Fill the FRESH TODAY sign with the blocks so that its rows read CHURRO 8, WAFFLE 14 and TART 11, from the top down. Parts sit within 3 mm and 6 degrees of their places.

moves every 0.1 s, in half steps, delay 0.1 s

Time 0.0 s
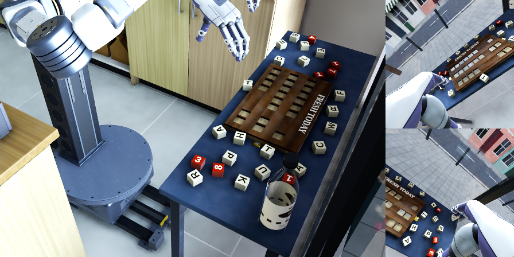C544 R519622453500600500586500449096t515488623i521606624m504606625r487607622l472604602e436605418 L539647557500600500414500551096t515512623i521394624m504394625r487393622l472396602e506631646

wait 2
Li501500500r500511501l500502501
Li502500500m501500500r500542494l502524507
Li502500500m502500500r502563467l506554496
Lr503550448l507560468
Ll505537455
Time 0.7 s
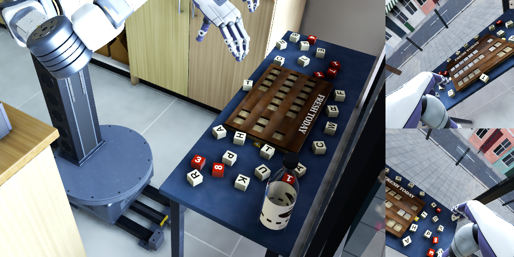C544 R519622453500600500586500449096t515488623i521606624m504606625r487607622l472604602e436605418 L539647557500600500414500551096t515512623i523395624m505394625r488451602l476439605e506631646

Ll501511465
Ll500500486
Lr500499495l500499494
hold
Ri501500500r500489501l500498501 Lr500500498
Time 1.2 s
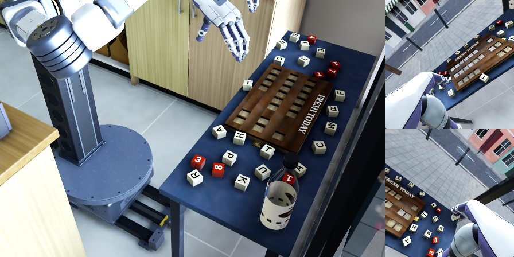C544 R519622453500600500586500449096t515488623i521606624m504606625r487607622l472604602e436605418 L539647557500600500414500551096t515512623i523394624m506394625r490460568l478461561e506631646

Ri502500500m501500500r500458494l502476507 Lr500500499
Ri502500500m502500500r502437467l506446496
Rm502500500r503450448l507440468
Rl505463455
Rl501489465
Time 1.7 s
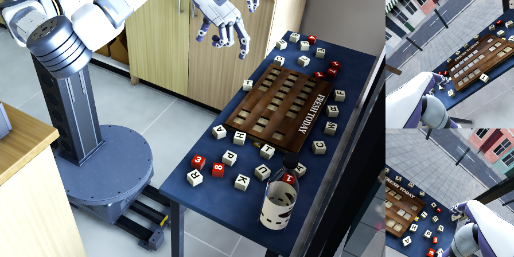C544 R519622453500600500586500449096t515488623i523605624m506606625r490540580l478541586e436605418 L539647557500600500414500551096t515512623i523394624m506394625r490460566l479461560e506631646

Rl500500486
Rr500501495l500501494
R500502500 L500502500
Rr500500498e498496498 Le495490505
Rr500500499e499492496 Le491478509
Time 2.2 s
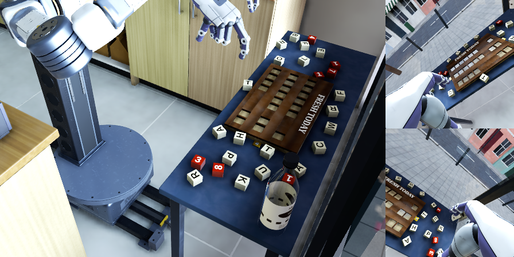C544 R519622453500600500586500449096t515488623i523606624m506606625r490540567l479539560e436605418 L539647557500600500414500551096t515512623i523394624m506394625r490460566l479461560e506631646

Re497486494 Le487466510
Re497484492 Le486462512
Re497482492 Le484458512
Re497480492 Le484456512
Re497482494 Le487458510
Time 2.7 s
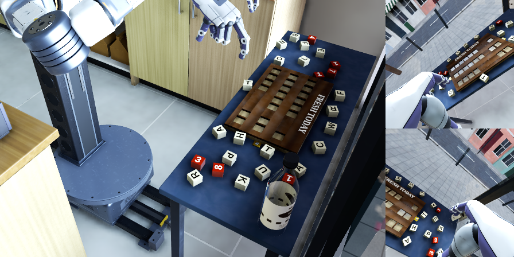C544 R519622453500600500586500449096t515488623i523606624m506606625r490540566l479539560e435601416 L539647557500600500414500551096t515512623i523394624m506394625r490460566l479461560e503623648

R500500500e497484496 L500500500e491462509
R500500500e499488496 L500498500e493470505
Re498490498 Le496480503
hold
hold
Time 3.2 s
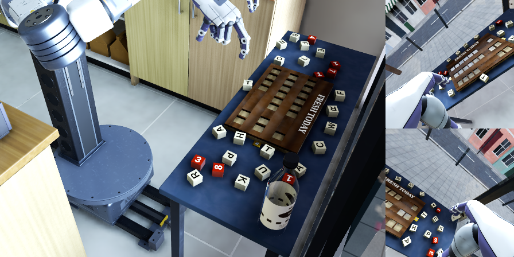C544 R519622453500600500586500449096t515488623i523606624m506606625r490540566l479539560e435597415 L539647557500600500414500551096t515512623i523394624m506394625r490460566l479461560e501614650

hold
R500498500
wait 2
B504500500
B515500500
B531500500
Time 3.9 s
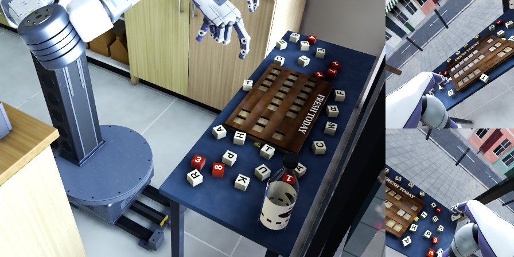C544 R519622453500600500586500449096t515488623i523606624m506606625r490540566l479539560e435597415 L539646557500600500414501551096t515512623i523394624m506394625r490460566l479461560e501614650

B547501500
B557501500
B560500500
B557500500
B548501500
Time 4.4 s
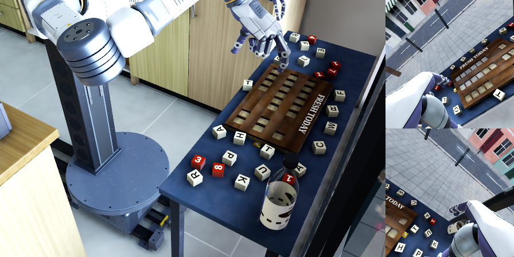C544 R542623439500600500586500449096t515488623i523606624m506606625r490540566l479539560e455597403 L562647543500600500414500551096t515512623i523394624m506394625r490460566l479461560e521614638

B535501500
B519500500
hold
hold
hold
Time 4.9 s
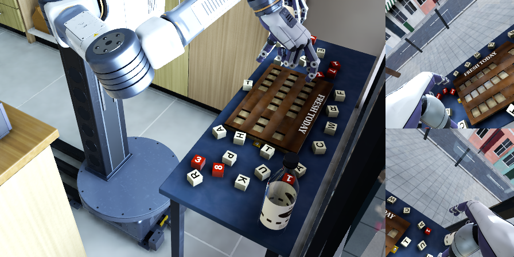C544 R553623433500600500586500449096t515488623i523606624m506606625r490540566l479539560e469597395 L573647537500600500414500551096t515512623i523394624m506394625r490460566l479461560e535614630

hold
hold
hold
hold
hold
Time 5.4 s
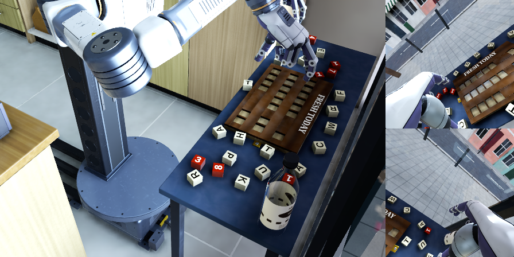C544 R552622433500600500586500449096t515488623i523606624m506606625r490540566l479539560e468597395 L572647537500600500414500551096t515512623i523394624m506394625r490460566l479461560e534614631

hold
hold
R502504498t500506501i500491501m500493500 L506504503500496500500t500494501i500509501m500507500
R504510497t500512501i500485501m500488500 L511508507500490500500t500488501i500515501m500512500
R509528491t500514501i501486500m500488500 L522520515500476500500t500486501i501514500m500512500
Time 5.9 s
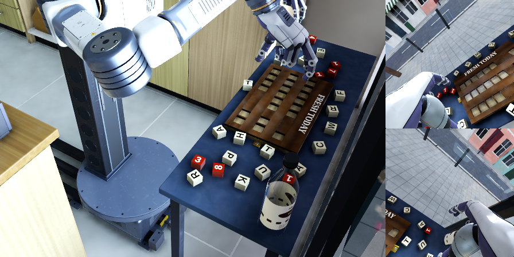C544 R552623433500600500586500449094t515491624i523599625m506602625r490540566l479539560e468597395 L573647538500600500413500550094t515509624i523401625m506398625r490460566l479461560e534614631

R514546486t500513500i501489500m500488500 L536534521500464500500t500487500i501511500m500512500
R519572478t500513500i500489500m500488500 L547554528500452500500t500487500i500511500m500512500
R523592475t500506500i500494500m500488500 L556570533500444500500t500494500i500506500m500512500
R523612475t500506500i500495500m500495500 L560582536500440500500t500495500i500505500m500505500
R523620475500498500500t500501500i500499500m501500500 L562590536500440500500t500499500i500501500m501500500
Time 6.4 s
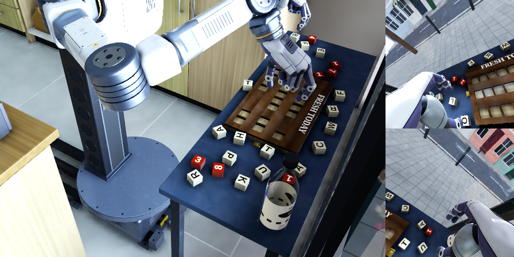C544 R556638429500600500586500449058t515509624i524582625m506582625r490540566l479539560e468604394 L583659544500600500401500515058t515491624i524418625m506418625r490460566l479461560e536618629

R523626475t500506500i500496500m500499500r500500499l500500499 L560592536502440500500t500494500i500503500m500501500r500500499l500500499
R523628475t500503500i500499500m500497500r500501500l501500500 L560592536502438500500t500497500i500501500m500502500r499500500l501500500
R523622477t500506500i500496500m500496500r500500499l500500499 L560586536500440498500t500494500i500504500m500504500r500500499l500500499
R521618476t500499500i500501500m500499500r500500501l500500501 L558580536500442498500t499500500i500499500m500501500r500500501l500500501
R521608476t500499500 L550562533500448500500t500501500i500499500
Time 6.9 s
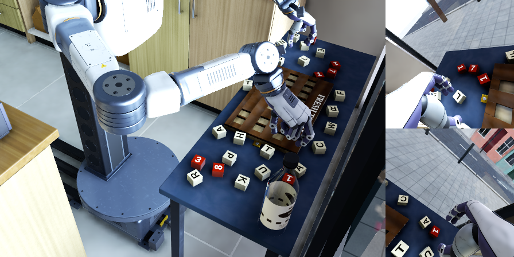C544 R562670423499600500586501450049t515516624i524578625m506580625r490540566l479539559e467619394 L599681553500600499407500464049t515485624i524422625m506420625r490460566l479461559e541630622

R521600474 L543546528502454500500
R521572478 L530526518502468500500l501500500
R516550482r500500499l500500499 L519514508500482500500r500500499
R512524487 L507504505500492498500
R507510493
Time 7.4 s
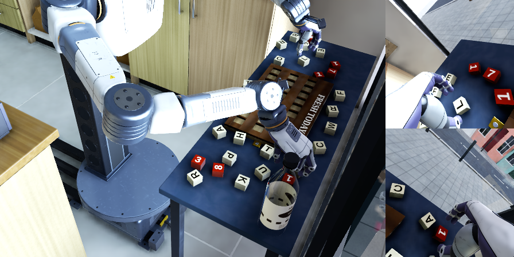C544 R567689417499600500587501450051t515514624i524580625m506580625r490540566l478539560e469629397 L607690558499600500422499438052t515486624i524420625m506420625r490460566l479461560e545638615

R502502498500498500500
hold
hold
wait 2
L502504498
L504508497
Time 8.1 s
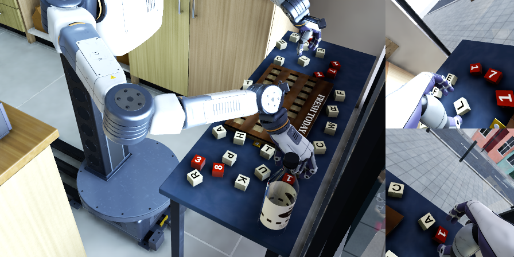C544 R568690417499600500587500451051t515514624i524580625m506580625r490540566l478539559e469629397 L607690558500600500422500438052t515486624i524420625m506420625r490460566l479461560e545638614

L504512497500502502500e504498497
L502512498
L502510500
L500510500
L500512500
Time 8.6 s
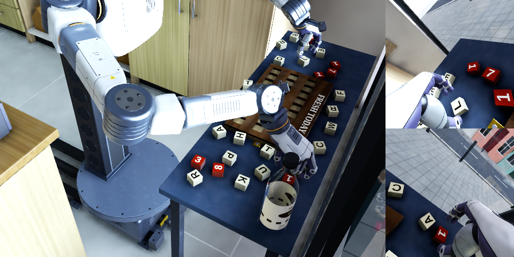C544 R568690417499600500587500450051t515514624i524580625m506580625r490540566l478539559e469630397 L608693558499600500421500438052t515486624i524420625m506420625r490460566l479461560e545638614

L500514500
L500514500
L500512500
L500512500
L500512500
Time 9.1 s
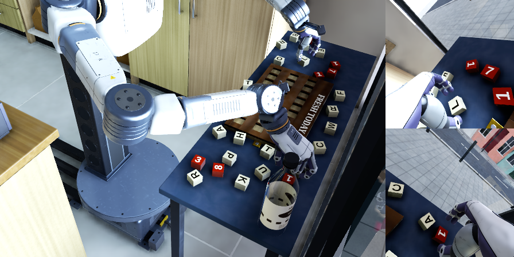C544 R568690417499600500587500450051t515514624i524580625m506580625r490540566l478539559e469630397 L608696558499600500421500438052t515486624i524420625m506420625r490460566l479461560e545639613

L500512500
L500512500
L500512500
L500512500
L500512500
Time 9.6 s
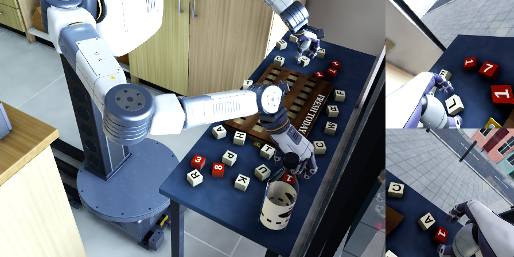C544 R568690417499600500587500450051t515514624i524580625m506580625r490540566l478539559e469630397 L608699558499600500421500438052t515486624i524420625m506420625r490460566l479461560e545640613

L500512500
L500514500
L500514500
L500512500
L500512500
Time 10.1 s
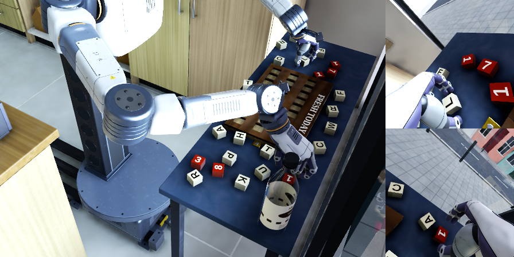C544 R568690417499600500587500450051t515514624i524580625m506580625r490540566l478539559e469630397 L608702558500600500421500438051t515486624i524420625m506420625r490460566l479461560e544642613

L500500500
hold
hold
L500500500
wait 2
L500496500
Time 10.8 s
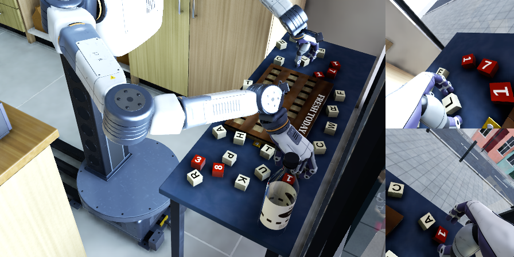C544 R567690417499600500587500450051t515514624i524580625m506580625r490540566l478539559e469630397 L608702558500600500421500438052t515486624i524420625m506420625r490460566l479461560e544642613

L500490500
L500490500
L500492500
hold
L500498500
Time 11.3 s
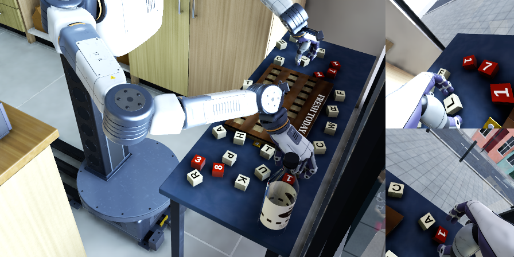C544 R568690417499600500587500450051t515514624i524580625m506580625r490540566l478539559e469630397 L608700558500600500421500438052t515486624i524420625m506420625r490460566l479461560e544641613

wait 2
Lt500488500i500512500m500512500
hold
Lt500489500i500512500m500512500
Lt500497500
Lt500501500i500501500m500501500
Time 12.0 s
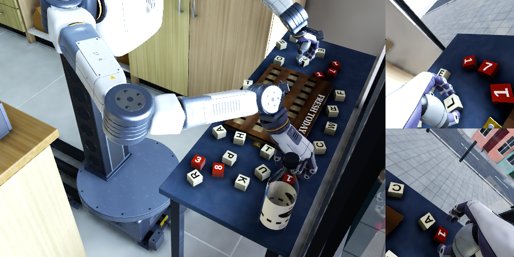C544 R568690417499600500587500450051t515514624i524580625m506580625r490540566l478539559e469630397 L608700558499600500421500438029t515476625i524432626m506431626r490460566l479461560e544641613

Lt501493498i499503499m500503498r500500499l500500499
Lt501485496i499506498m500506497r500500497l500500497
Lt501482495i499508498m500507497
L500492500t501483495i499509497m500508497r500500497l501500497
L500480500t501482495i499510497m500509497r500500497l501499497
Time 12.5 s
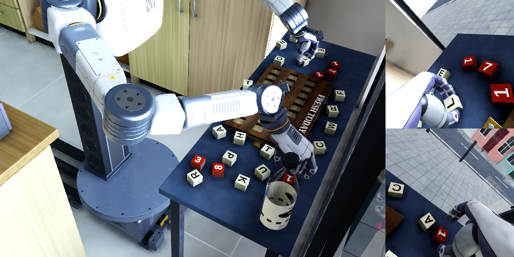C544 R568690417499600500587500450051t515514624i524580625m506580625r490540566l478539559e469630397 L608700558499600500421500438026t515474624i524433625m506433625r490460564l479461557e544641613

L500460498r500500497
L498446498500504500500m499509497r500500497l500500498
L493442489500514500500t502482495r500499497l500500498
L487452476500532502500
L477468459502552502500
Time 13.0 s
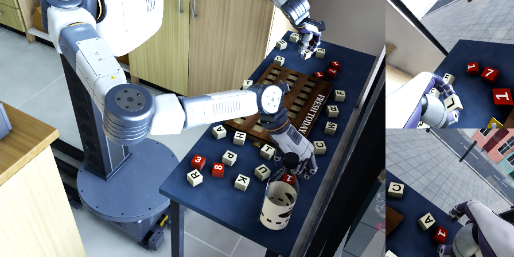C544 R568690417499600500587500450051t515514624i524580625m506580625r490540566l478539559e469630397 L607691557500600500419500441025t515474624i524434625m506433625r490460559l479460554e545638614

L471484444502572502500t502483496m500508498r500499498l500499498
L462496433501586504500
L459500428501594504500
L459500426501594504500t501484496i499508498r499499499l500499499
L459502426502594502500t501485496m500507497e499486506
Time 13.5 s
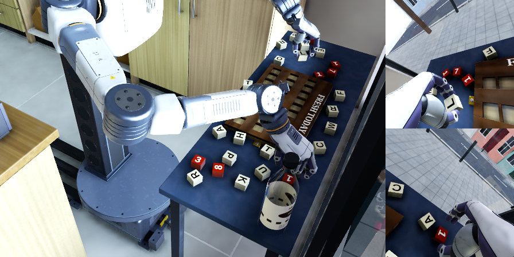C544 R568690417499600500587500450051t515514624i524580625m506580625r490540566l478539559e469630397 L599686543498600503400498499025t515474624i524434625m506434625r491459557l478459551e543634619

L459502426504596502500t501486497i499507499r499498499e504490500
L457500426504596502500t501487497m499506498e509496493
L459500426504596502500m499506498
L457500424502596500500t501488497i499506498
L459500426502596498500t501489497m500505498
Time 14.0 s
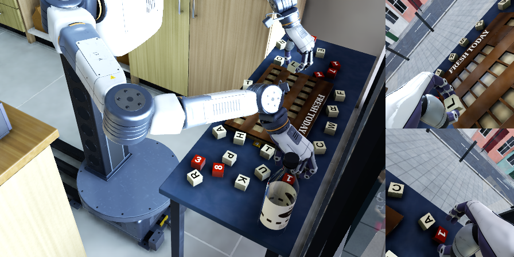C544 R568690417499600500587500450051t515514624i524580625m506580625r490540566l478539559e469630397 L589686525500600508431494572026t515474624i524434626m506433625r490457556l478458551e544632617

L459502428502594498500t501490498
L459504426502596498500t501489498
L459508428502594498500t501487497
L460510432502590496500t501486496m500505498
L465512441502580496500
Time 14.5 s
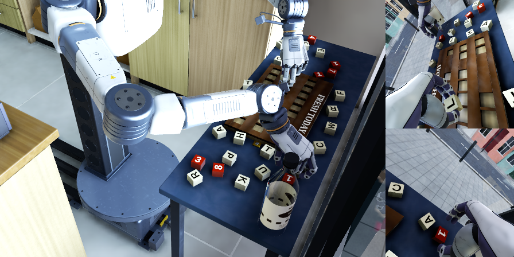C544 R568690417499600500587500450051t515514624i524580625m506580625r490540566l478539559e469630397 L578687507508599507505492600026t515475624i524434625m506434625r490457556l478458551e551638604

L473510456500560496500i499507498m500506498
L483510472500538498500t501486497i499508498m500507498
L492506487500520500500t501485496
L497502496500508500500t501484496i499509498m499508498
Li499508498
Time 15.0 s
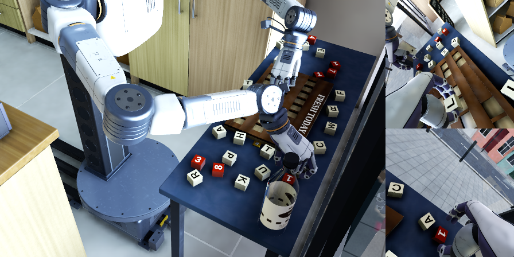C544 R568690417499600500587500450051t515514624i524580625m506580625r490540566l478539559e469630397 L572689497513599504549491587026t515474624i524434625m507433625r490457556l478458551e556643592

L500500500
Lt501486496m500507497
L500502500
R500504498 L500506500t501487497i499507498m500506498
R500508496 L502510500
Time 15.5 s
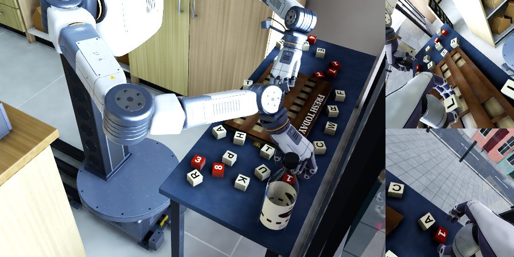C544 R568690417499600500587500451051t515514624i524580625m506580625r490540566l478539559e469630397 L572690497513599503550491586026t515474624i524434625m506434625r490457556l478458551e556643592

R500512496 L502512500t502486497
R502512496 L502512500
R502512496500502500500 L500512502
R500512496 L500512502500498498500
R500512496 L502512502
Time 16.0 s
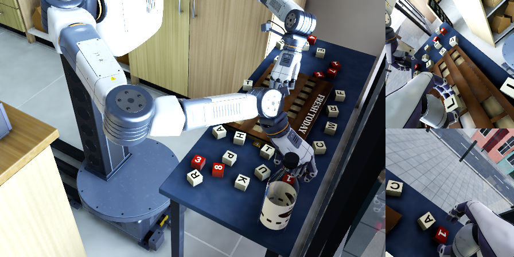C544 R568692416499600500587500450051t515514624i524580625m506580625r490540566l478539559e470631398 L572692497513599503550491586026t516475624i524434625m506434625r490457556l478458551e555644591

R500512496 L500510500
R502512498 L500510500
R500512498 L500508500
R500512498 L500506500
R500512498 L498504498
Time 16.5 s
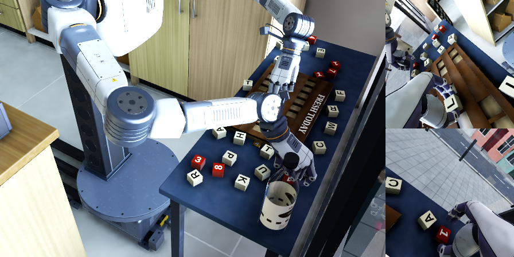C544 R568695415499600500586500450051t515514624i524580625m506580625r490540566l478539559e470632398 L572695497514599504549490587026t516474624i524434625m506434625r490457556l478458551e555645592

R500512500 L494504497
R500512500 L494504497500500502500
R500512500 L498504500497500512500t500487497
R500512500 L504504500494500519500
R500510500 L506508503494500519500
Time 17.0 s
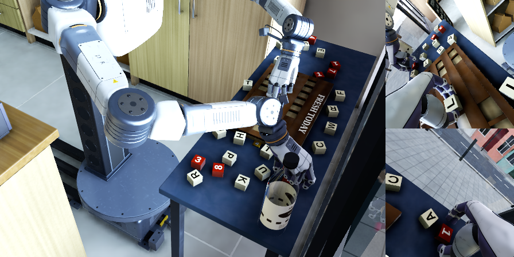C544 R568698415499600500586500450051t515514624i524580625m506580625r490540566l478539559e470633399 L572696497511599503549492587026t515475624i524434625m506434625r490457556l478458551e555645591

R500506500 L506510503496500514500e500502496
R500502500 L506508503499500508500
L504506500500500504500
hold
hold
